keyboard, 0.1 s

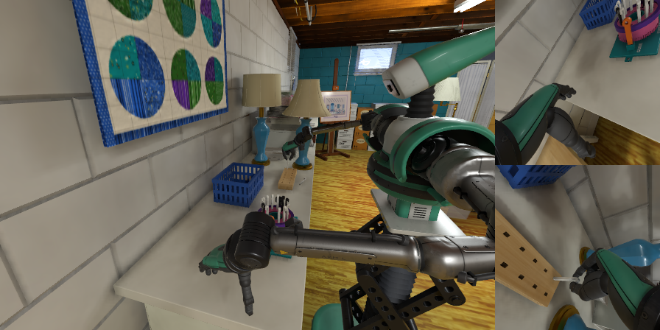R 255 441 1355, 12 90 42, -96 0 29, 0, tips 15 35 124, 16 57 126, 7 43 69, -10 40 61, -21 40 55. L -36 412 371, -1 100 -1, 56 -1 -83, 96, tips 15 17 120, 21 -111 122, 4 -112 123, -12 -112 118, -28 -109 99. Base. Camera 548, 0 34 94, 100 1 0

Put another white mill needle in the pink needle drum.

R> r2 middle 0 0 -1 little -1 0 -1
